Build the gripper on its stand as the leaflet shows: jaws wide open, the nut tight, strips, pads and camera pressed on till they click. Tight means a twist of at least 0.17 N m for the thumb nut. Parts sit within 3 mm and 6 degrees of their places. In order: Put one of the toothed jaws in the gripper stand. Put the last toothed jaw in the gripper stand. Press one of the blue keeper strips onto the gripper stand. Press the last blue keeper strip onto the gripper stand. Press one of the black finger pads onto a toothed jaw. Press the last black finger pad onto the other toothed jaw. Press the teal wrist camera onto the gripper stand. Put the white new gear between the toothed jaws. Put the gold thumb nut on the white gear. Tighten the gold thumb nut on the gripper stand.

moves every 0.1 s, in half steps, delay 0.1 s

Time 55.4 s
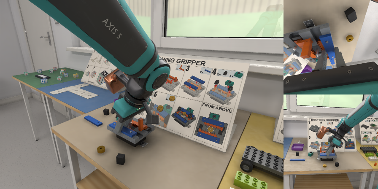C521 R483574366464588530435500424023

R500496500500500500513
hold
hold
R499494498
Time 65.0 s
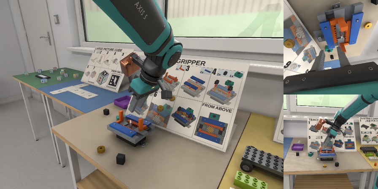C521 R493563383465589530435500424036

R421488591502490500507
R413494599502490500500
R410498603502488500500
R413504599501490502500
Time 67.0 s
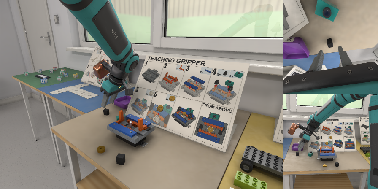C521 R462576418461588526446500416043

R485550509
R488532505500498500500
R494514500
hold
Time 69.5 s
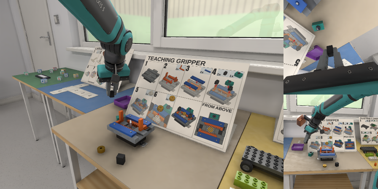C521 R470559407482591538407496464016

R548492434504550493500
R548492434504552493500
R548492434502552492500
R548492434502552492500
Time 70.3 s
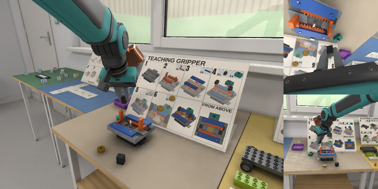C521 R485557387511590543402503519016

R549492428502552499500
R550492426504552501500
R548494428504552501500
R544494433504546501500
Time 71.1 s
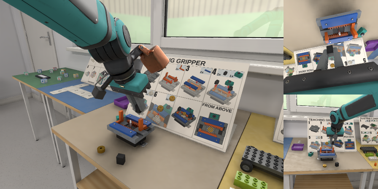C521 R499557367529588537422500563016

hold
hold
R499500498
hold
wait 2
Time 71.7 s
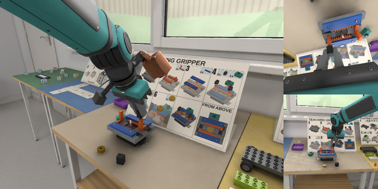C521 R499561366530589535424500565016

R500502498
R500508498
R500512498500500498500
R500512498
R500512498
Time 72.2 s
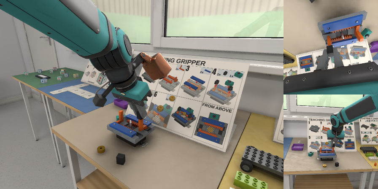C521 R500562366530588536424500565016

R500510498
hold
hold
R498500500
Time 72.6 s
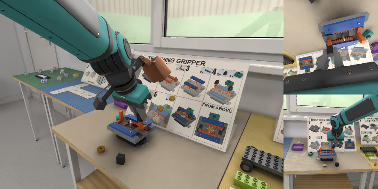C521 R500564366531588536424500565016

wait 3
R500506498
R500514498
R500520498
R500520498
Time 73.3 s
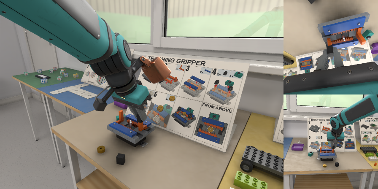C521 R500565366531588536424500565016

R500518498
R500516498
hold
R500508500
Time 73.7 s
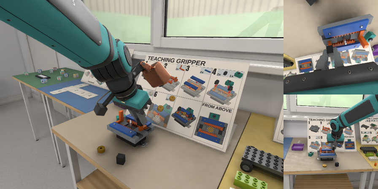C521 R500568366531588536424500565016

R500506500
R500502500500500502515
R500502500500500502513
hold
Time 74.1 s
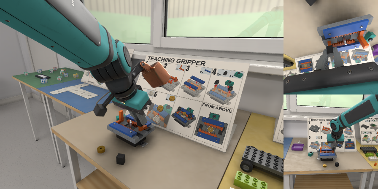C521 R499568366531588536424500565022

hold
hold
hold
hold
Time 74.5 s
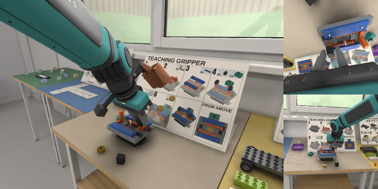C521 R500568366530588536424500565029

R491474487500502500500
R483452477500506500500
R475442469500512500500
R473450468501518502500
R474470471501528502500
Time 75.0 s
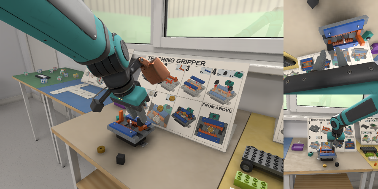C521 R498563364531588535426500567029

R476488473501536502500
R476502473501544502500
R476510473500548502514
R476514471500550502500
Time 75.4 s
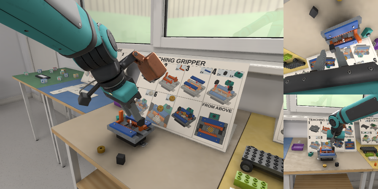C521 R494560359536588530438498579029

R476514471498550501500
R476514471498550501500
R476514471496550501500
R476516471496550501500
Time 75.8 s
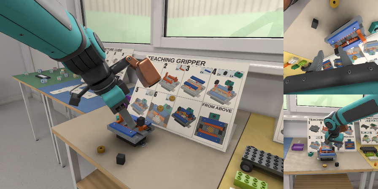C521 R490563355541589519461498592043

R476516471496550501500
R474516473496550501500
R472514472498552501500
R472514472498552501500
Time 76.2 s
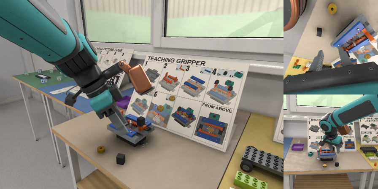C521 R486565351545589506488499599043

R472514472498550501500
R476516473500546502500
R479518476500540502500
R490528481501530502500
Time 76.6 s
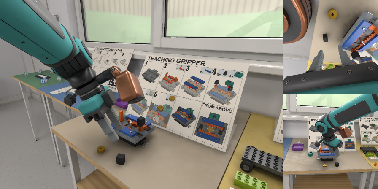C521 R482568347544590493515500599043

R500536485500518502500
R504532491500510500500
hold
hold
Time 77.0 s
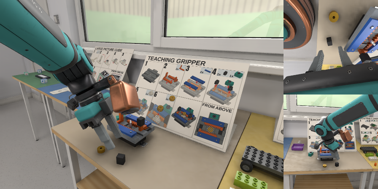C521 R481573345542590488528500596043

hold
hold
R505520497
R512542495500502500500
R517560492
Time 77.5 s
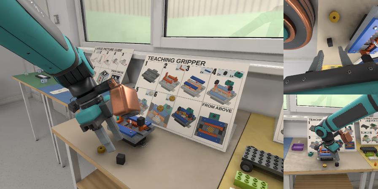C521 R482574344542590487529500596043

R518564492500504502500
R514550493
R512532495
R505516497
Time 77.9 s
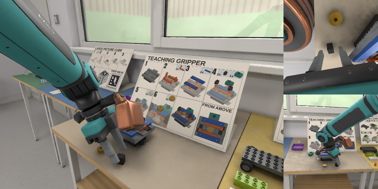C521 R484584343541590486530500595043

hold
hold
hold
R500498498500500500460
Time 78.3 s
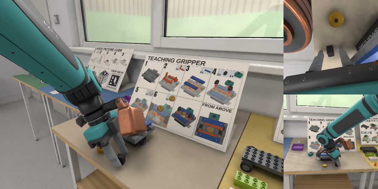C521 R485586343541590486531500595043

R500498498500500500460
R500498498500500500463
hold
hold
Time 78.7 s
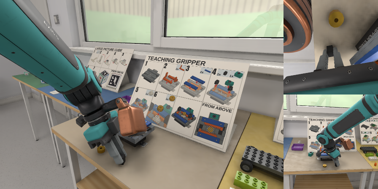C521 R485586343541590486531501595016

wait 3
R500470500500496500500
R500442502500492500500
R498416508501484502500
R498412514500476502500
R499422529500468502500
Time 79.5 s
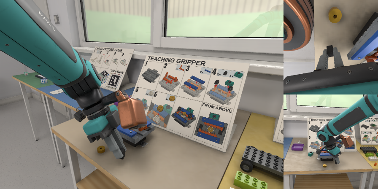C521 R485580344541590488527501596016

R498440539498460500500
R498456549500456500500
R496466555500452500500
R498470557502450500500
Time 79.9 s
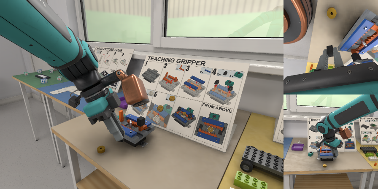C521 R485569349542590495508502600016

R497472559502450499500
R496474557504450499500
R495474559504450499500
R493474558506450501500
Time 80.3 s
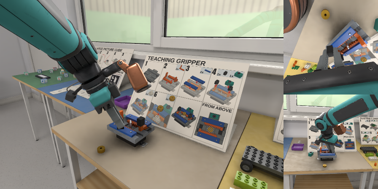C521 R484565358542590507482501598016

R496474557504450501500
R494474556504450501500
R494472556504448501500
R493472558502448500500
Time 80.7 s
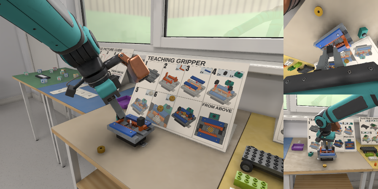C521 R483561367538590519456500590016

R494474556502450499500
R495480550500456498500
R495486544500462498500
R494506530500472500500
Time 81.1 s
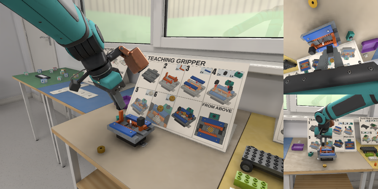C521 R482558376532590529433499575016

R495522519500482500500
R498526508
hold
hold
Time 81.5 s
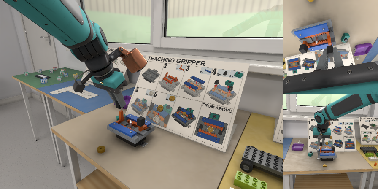C521 R482560381528590532425500566016

hold
hold
R502502500502498499500
R503508503505498497500
R504512501
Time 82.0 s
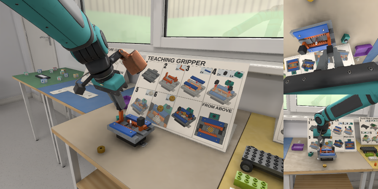C521 R482561381528590533424500565016

R502512500
R500510498
R500510500
hold
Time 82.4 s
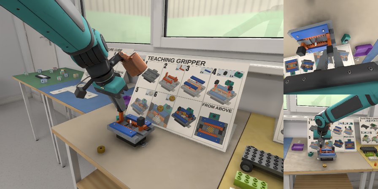C521 R482563381529589535424500565016

hold
hold
hold
R499508498
R497516495
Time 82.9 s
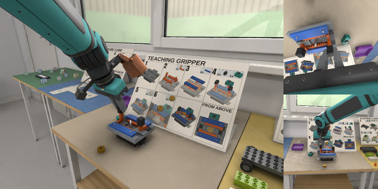C521 R482564381529589535424500565016

R497520495
R499520498
R500518500
R500516500
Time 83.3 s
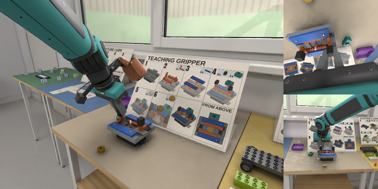C521 R482567381529589535424500565016

hold
hold
R500504498
R500502498500500500515
R500502498500500500513
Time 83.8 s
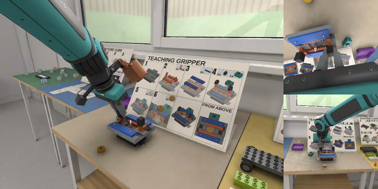C521 R482568381529589535424500565016

hold
hold
hold
hold
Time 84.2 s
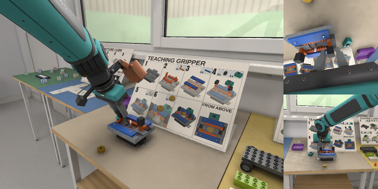C521 R482569381529589534424500565029

R498472500
R500450502500498500500
R498438508500494500500
R498446514500486500500
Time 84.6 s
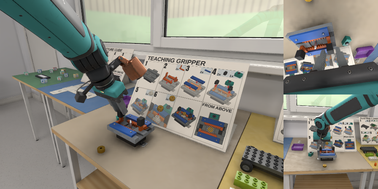C521 R482565381529589535424500564029

R495468526500478500500
R495486536502470500500
R492506546502462499500
R492518554502458499540
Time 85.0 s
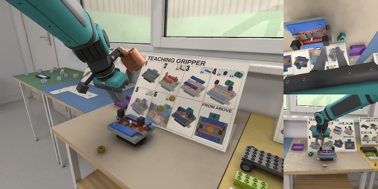C521 R481560385525589538416500555029

R491524558502454499540
R489524557504454501540
R489526557504454501523
R490526555504454501500
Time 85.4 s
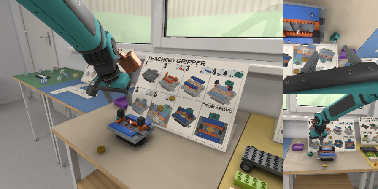C521 R480564394515589543406500533078

R491526551502458500500
R493528544502464499500
R494534530502474499500
R497540518502484500500
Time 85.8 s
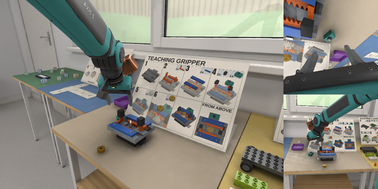C521 R479568402505588546401500512078

R498534508
hold
R498506500500498500500
hold
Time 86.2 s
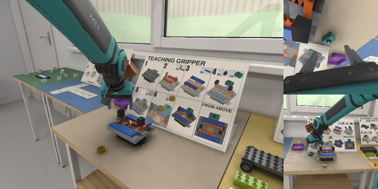C521 R478573404503588547400500507078

hold
hold
R500520500
R500542500
R500564500
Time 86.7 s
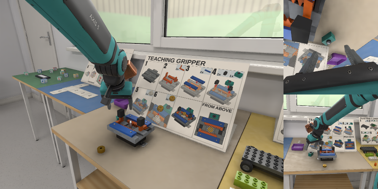C521 R478574404503588547400500506078

R500568500
R500554498
R500534498
R500516498
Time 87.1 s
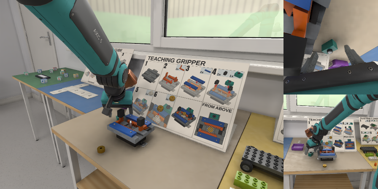C521 R478584404503588547400500506078

hold
hold
hold
R500498498500500500460
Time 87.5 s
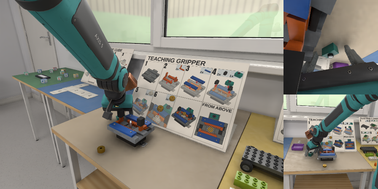C521 R478586404503588547400500506078

R500498498500500500460
R500498498500500500460
R499498498500500500460
R499498498500500500490
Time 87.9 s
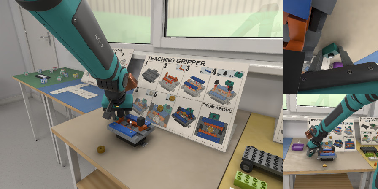C521 R478586404503588547400500506045

R499498498500500500490
R500498500500500500490
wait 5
R500498498500500498533
hold
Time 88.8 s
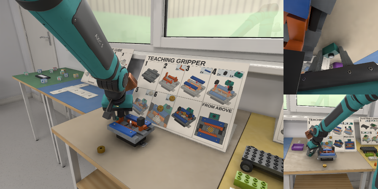C521 R478586404502588547400500506045

hold
hold
hold
hold
R499484498
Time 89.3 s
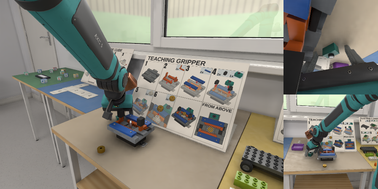C521 R478586404503588547400500506078

R499460498
R499436498
R500422498
R500432498
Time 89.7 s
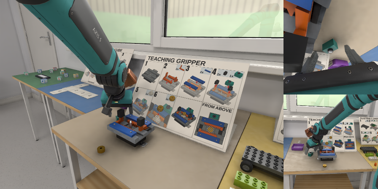C521 R478580404503588547400501506078

R500454498
R500478500
hold
hold
